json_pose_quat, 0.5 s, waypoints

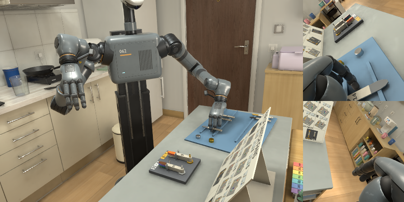R 480 -301 325, 0 1 -100, 100 0 0, 96, tips 17 -13 122, 29 106 123, 6 107 125, -18 107 121. L 363 326 24, 0 0 -100, -72 69 0, 13, tips 17 -25 123, 25 -67 124, 6 -43 74, -13 -40 67. Base. Camera 1334 -260 596, -91 24 -34, 28 96 -7
{"right": {"position": [0.480, -0.301, 0.325], "rotation": [0.002, -0.707, -0.707, -0.001], "gripper": 0.096, "thumb": [0.017, -0.013, 0.122], "index": [0.029, 0.106, 0.123], "middle": [0.006, 0.107, 0.125], "ring": [-0.018, 0.107, 0.121]}, "left": {"position": [0.363, 0.326, 0.024], "rotation": [0.002, -0.392, 0.920, 0.000], "gripper": 0.013, "thumb": [0.017, -0.025, 0.123], "index": [0.025, -0.067, 0.124], "middle": [0.006, -0.043, 0.074], "ring": [-0.013, -0.040, 0.067]}, "base": [0.000, 0.000, 0.000]}

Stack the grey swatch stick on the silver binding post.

{"right": {"position": [0.479, -0.301, 0.324], "rotation": [0.000, -0.707, -0.707, 0.000]}, "left": {"rotation": [0.002, -0.396, 0.918, 0.000], "gripper": 0.005, "thumb": [0.017, -0.032, 0.123], "index": [0.025, -0.062, 0.124], "middle": [0.006, -0.043, 0.075]}, "base": [0.000, 0.000, -0.001]}
